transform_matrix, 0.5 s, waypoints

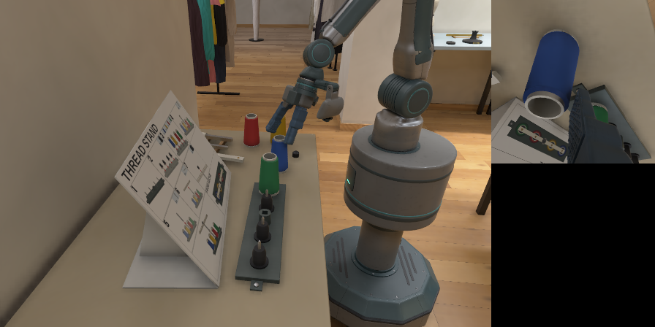R 396 249 108, 28 34 -90, -69 72 6, 72. Base. Camera 378 1143 558, 14 -85 -51, -99 -15 -2
matrix: -0.671 -0.687 0.278 0.396 -0.600 0.724 0.341 0.249 -0.435 0.062 -0.898 0.108; gripper: 0.072
base: 0.000 0.000 0.000

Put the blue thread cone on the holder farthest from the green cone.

matrix: -0.670 -0.687 0.280 0.408 -0.599 0.724 0.342 0.260 -0.438 0.061 -0.897 0.074
